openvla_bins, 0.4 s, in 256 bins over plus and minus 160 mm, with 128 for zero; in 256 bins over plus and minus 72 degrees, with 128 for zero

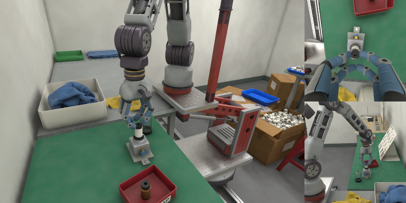R -53 64 574, -1 89 46, -86 22 -45, 17, tips 18 -16 147, 18 17 146, -18 8 143, -18 -6 144. Camera 433, 1 -89 -45

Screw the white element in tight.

140 128 128 127 210 169 4 128 130 127 128 125 127 128 125 127 128 130 127
